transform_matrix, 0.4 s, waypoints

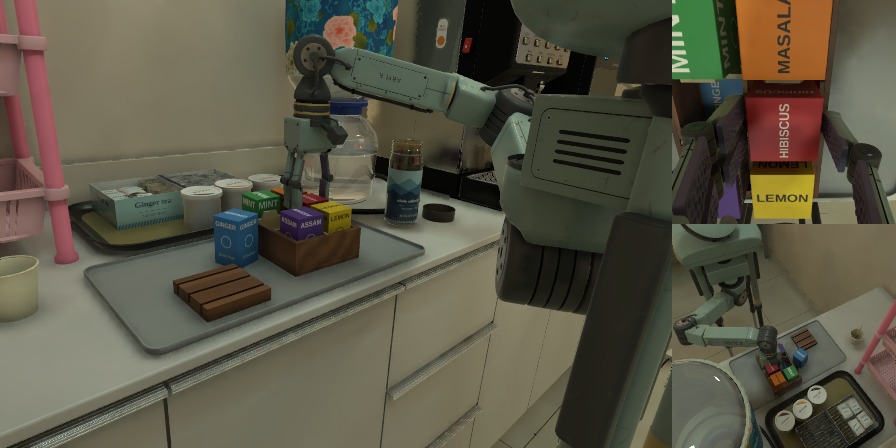R 674 36 97, 0 0 -100, 9 -100 0, 59. Base. Camera 7 464 320, 76 -56 -33, -58 -81 5
matrix: 0.996 0.094 0.004 0.674 0.094 -0.996 -0.001 0.036 0.004 0.002 -1.000 0.097; gripper: 0.059
base: 0.000 0.000 0.000

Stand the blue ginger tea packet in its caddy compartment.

matrix: 0.996 0.094 0.004 0.674 0.094 -0.996 -0.001 0.036 0.004 0.001 -1.000 0.110; gripper: 0.063
